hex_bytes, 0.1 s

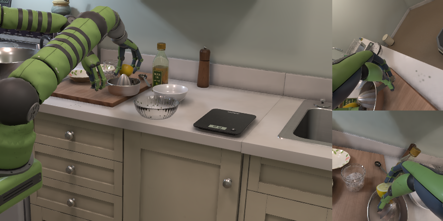R -151 504 2032, -11 99 13, 76 0 64, 63, tips 15 1 146, 23 76 143, 6 82 144. L -252 536 1902, 20 97 17, -67 0 74, 19, tips 14 -24 146, 23 -57 144, 6 -59 144. Camera 605, 1 31 95, 100 -4 0

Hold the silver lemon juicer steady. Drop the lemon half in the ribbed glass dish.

77D7D474E8047BC801982800800800800800800800800800800800800800800800F6B800800800800800800800800800
